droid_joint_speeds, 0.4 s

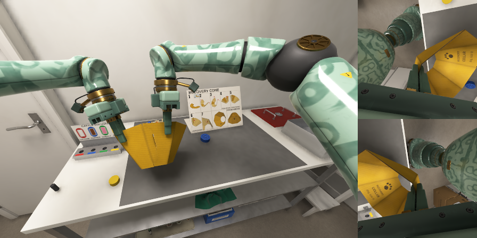R joints 123 12 -109 74 -80 116 100, 441 -40 312, -35 6 -93, -93 -15 34, 1. L joints 121 26 -112 81 -72 106 83, 453 100 292, -37 -27 -89, 89 -39 -25, 1. Torso joints 373. Base. Camera 141 -17 550, 82 -16 -55, -20 -98 0

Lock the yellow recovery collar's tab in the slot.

[-0.36, -0.32, -0.23, -0.47, 0.00, 0.17, 0.08, 1.00, -0.57, -0.24, -0.14, -0.69, 0.00, 0.28, -0.97, 1.00, 0.000, 0.000, 0.000, 0.000]
